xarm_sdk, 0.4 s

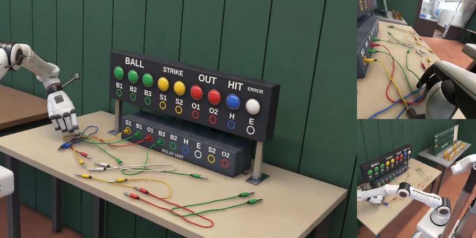R 699 188 33, 28 -20 -94, -57 -82 1, 39, tips 21 25 168, 21 108 169, 9 62 106, -14 57 93, -30 55 85. Base. Camera -639 -1308 755, 77 56 -30, 60 -80 7
arm.set_servo_cartesian([699.5, 187.5, 33.2, 179.6, -20.3, -34.6])
arm.set_gripper_position(241)
arm.move_thumb(20.9, 24.9, 167.6)
arm.move_index(21.3, 108.0, 168.8)
arm.move_middle(8.8, 61.5, 105.5)
arm.move_ring(-13.8, 57.1, 92.9)
arm.move_little(-30.1, 55.4, 85.0)
base.move(0.0, 0.0, 0.0)

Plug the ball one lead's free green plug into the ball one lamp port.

arm.set_servo_cartesian([697.9, 182.2, 39.3, 179.6, -20.3, -34.6])
arm.set_gripper_position(244)
arm.move_thumb(20.6, 24.9, 167.1)
arm.move_index(21.2, 108.2, 168.8)
arm.move_middle(8.8, 61.5, 105.7)
arm.move_ring(-13.9, 57.2, 93.6)
arm.move_little(-29.5, 55.2, 85.0)
